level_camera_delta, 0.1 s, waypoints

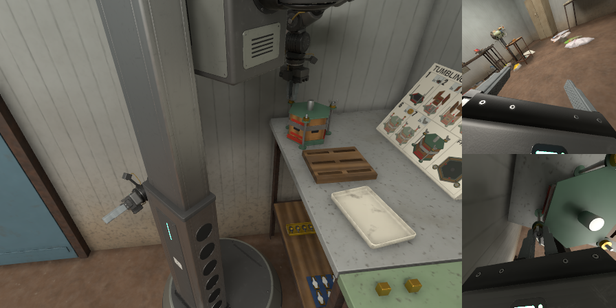R 228 426 1007, 0 100 0, 59 0 -81, 17. L -456 675 610, -69 14 -71, -49 63 60, 110. Base. Camera 1422, -3 57 82, 100 5 0

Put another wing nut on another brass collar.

R500500500500500500523 L500499500501500501500 B500500500
